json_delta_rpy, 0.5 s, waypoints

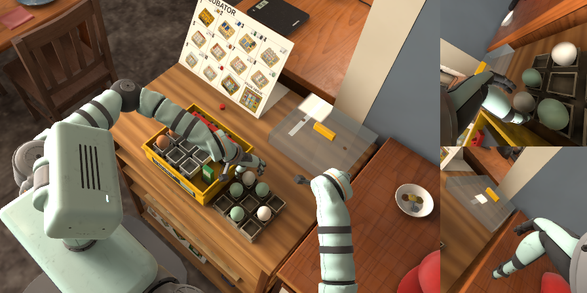R 560 -280 1044, 0 0 -100, 100 0 0, 81, tips 12 -9 103, 18 87 105, 3 88 105. L 517 -36 903, 0 0 -100, -81 59 0, 56, tips 13 -5 105, 18 -73 105, 3 -73 105. Base. Camera 6 -380 1999, 40 37 -84, 68 -74 0

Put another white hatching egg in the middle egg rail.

{"right": {"position": {"x": 0.0, "y": 0.1, "z": 0.0}, "thumb": {"thumb_x": 0.0, "thumb_y": -0.1, "thumb_z": 0.0}, "index": {"index_x": -0.1, "index_y": -0.3, "index_z": -0.6}, "middle": {"middle_x": 0.0, "middle_y": 0.2, "middle_z": 0.0}}, "left": {"position": {"x": -0.3, "y": -0.1, "z": -19.2}, "rotation": {"roll": 0.0, "pitch": -0.1, "yaw": 0.0}, "thumb": {"thumb_x": 0.1, "thumb_y": 0.3, "thumb_z": 0.0}, "index": {"index_x": -0.1, "index_y": 0.5, "index_z": 0.0}, "middle": {"middle_x": 0.0, "middle_y": -0.2, "middle_z": 0.0}}}
